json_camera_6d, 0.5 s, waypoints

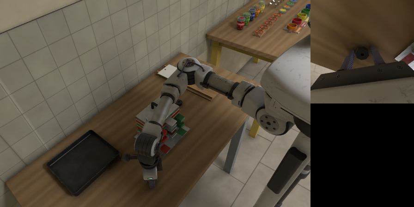R -13 293 906, 7 71 70, -6 -70 71, 48. Base. Camera 856, -7 -71 -70
{"arm": {"position": [-0.013, 0.293, 0.906], "rotation": [-0.995, 0.095, 0.006, -0.063, -0.700, 0.712], "gripper": 0.048}, "base": [0.000, 0.000, 0.000]}

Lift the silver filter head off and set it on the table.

{"arm": {"position": [-0.014, 0.275, 0.891], "rotation": [-0.995, 0.095, 0.006, -0.063, -0.700, 0.712], "gripper": 0.040}, "base": [0.000, 0.000, 0.000]}
